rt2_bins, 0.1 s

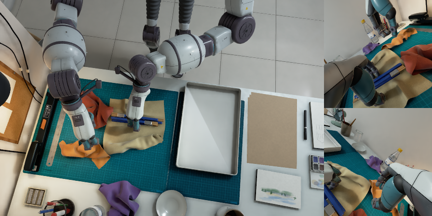R 782 -204 114, 1 0 -100, 95 30 1, 40, tips 21 28 153, 29 88 154, 6 88 155. L 670 -61 25, 5 1 -100, -100 0 -5, 60, tips 21 -19 153, 29 -98 155, 6 -100 155. Base. Camera 924 78 1038, -29 -3 -96, -14 99 1

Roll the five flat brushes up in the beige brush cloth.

0 128 128 128 128 128 128 169 128 128 128 128 128 128 128 128 128 128 128 128 128 128 128 120 128 128 128 129 128 128 128 128 128 128 128 128
